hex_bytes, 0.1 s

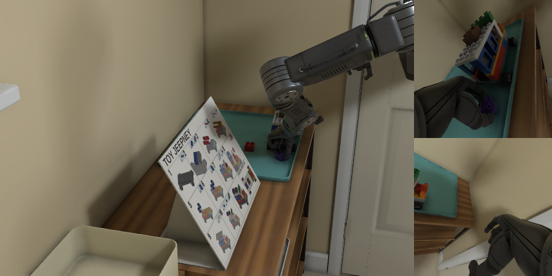R 524 593 1823, 0 100 0, -58 0 82, 40, tips 13 3 97, 13 75 98, 5 37 62, -8 34 55, -18 33 50. L 231 766 1564, 0 100 0, 56 0 -83, 28, tips 13 -20 104, 20 -60 105, 5 -60 105, -8 -34 53, -18 -33 48. Base. Camera 1570, 0 41 91, 100 1 0

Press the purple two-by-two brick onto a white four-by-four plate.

80080080080080080080380080080080080080080080080080080080080080080080080079B7FC7FE7E3D728008008008008008008008008008017FE7F0800800800800800800
